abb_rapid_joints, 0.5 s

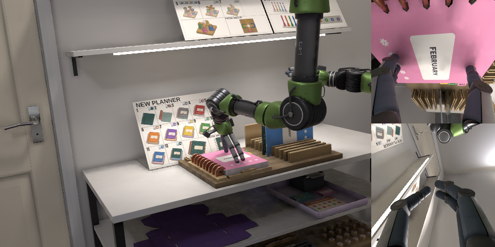R joints -10 -28 125 -98 20 28, 425 -6 1134, 35 90 25, -93 31 19, 7, tips 0 -13 145, 12 12 147, -12 12 147. L joints 13 -3 100 29 -68 156, 487 235 849, -8 -25 -96, 98 -21 -3, 126, tips 0 76 145, 12 -74 147, -12 -74 146. Torso joints 696. Base. Camera -796 1016 1295, 89 -41 -21, -43 -90 -8
T_ROB_R: MoveAbsJ [-9.8,-27.7,124.5,-97.6,20.0,27.5], vmax, fine, tool0;
T_ROB_R: g_MoveTo 7.3;
T_ROB_R: Set_thumb [0.0,-12.8,145.4];
T_ROB_R: Set_index [11.5,11.7,146.7];
T_ROB_R: Set_middle [-11.5,11.6,146.8];
T_ROB_L: MoveAbsJ [13.4,-2.6,99.5,29.2,-67.7,155.9], vmax, fine, tool0;
T_ROB_L: g_MoveTo 126.1;
T_ROB_L: Set_thumb [0.0,76.4,144.9];
T_ROB_L: Set_index [11.5,-73.7,147.0];
T_ROB_L: Set_middle [-11.5,-74.3,146.3];
Set_torso [696.3];
Set_base [0.0,0.0,0.0];

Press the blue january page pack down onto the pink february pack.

T_ROB_R: MoveAbsJ [23.9,-14.5,115.4,-98.1,63.9,13.8], vmax, fine, tool0;
T_ROB_R: g_MoveTo 7.2;
T_ROB_R: Set_thumb [0.0,-12.7,145.3];
T_ROB_R: Set_index [11.5,11.7,146.8];
T_ROB_R: Set_middle [-11.5,11.5,146.9];
T_ROB_L: MoveAbsJ [22.4,1.0,103.5,31.7,-78.3,152.5], vmax, fine, tool0;
T_ROB_L: Set_thumb [0.0,75.6,145.2];
T_ROB_L: Set_index [11.5,-73.1,146.6];
T_ROB_L: Set_middle [-11.5,-73.5,146.3];
Set_base [-0.1,-0.1,0.0];
